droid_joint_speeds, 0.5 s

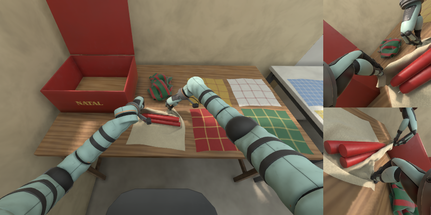R joints 60 14 -32 39 102 -80 -64, 584 -50 812, 14 7 -99, -11 99 6, 0, tips 11 42 104, 18 39 104, 4 38 105. L joints 29 22 -34 105 16 -77 66, 542 101 877, 34 -3 -94, -93 10 -35, 0, tips 12 -34 106, 18 -43 106, 2 -40 106. Torso joints 275. Base. Head 0 46. Camera 121 0 1397, 63 0 -78, 0 -100 0

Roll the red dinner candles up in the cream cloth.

[-0.04, 0.06, -0.01, 0.18, 0.00, -0.05, 0.13, 1.00, -0.003, -0.026, 0.017, 0.002, 0.017, 0.011, -0.001, 0.008, 0.006, 0.00, 0.00, 0.00, 0.00, 0.00, 0.00, 0.00, 1.00, 0.000, 0.000, 0.000, 0.000, 0.000, 0.000, 0.000, 0.000, 0.000, 0.000, 0.000, 0.000, 0.000, 0.00, 0.00]
